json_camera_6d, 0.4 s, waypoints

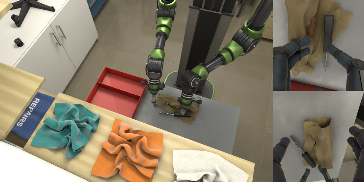R 132 25 1232, 26 43 86, 35 -88 33, 117, tips 0 -68 145, 12 67 147, -12 66 147. L 267 98 1194, 6 41 91, -21 90 -39, 31, tips 0 25 145, 12 -24 147, -12 -23 147. Base. Camera 1183, -8 -48 -88
{"right": {"position": [0.132, 0.025, 1.232], "rotation": [-0.898, -0.216, 0.382, 0.350, -0.877, 0.328], "gripper": 0.117, "thumb": [0.000, -0.068, 0.145], "index": [0.012, 0.067, 0.147], "middle": [-0.012, 0.066, 0.147]}, "left": {"position": [0.267, 0.098, 1.194], "rotation": [0.975, 0.168, -0.146, -0.212, 0.895, -0.391], "gripper": 0.031, "thumb": [0.000, 0.025, 0.145], "index": [0.012, -0.024, 0.147], "middle": [-0.012, -0.023, 0.147]}, "base": [0.000, 0.000, 0.000]}

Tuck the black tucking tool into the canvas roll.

{"right": {"position": [0.132, 0.011, 1.235], "rotation": [-0.893, -0.216, 0.396, 0.322, -0.920, 0.225], "gripper": 0.118, "thumb": [0.000, -0.067, 0.146], "index": [0.012, 0.067, 0.147], "middle": [-0.012, 0.066, 0.146]}, "left": {"position": [0.264, 0.125, 1.207], "rotation": [0.986, 0.086, -0.140, -0.132, 0.923, -0.360], "gripper": 0.032, "thumb": [0.000, 0.025, 0.146], "index": [0.012, -0.024, 0.147], "middle": [-0.012, -0.024, 0.147]}, "base": [0.000, 0.000, 0.000]}
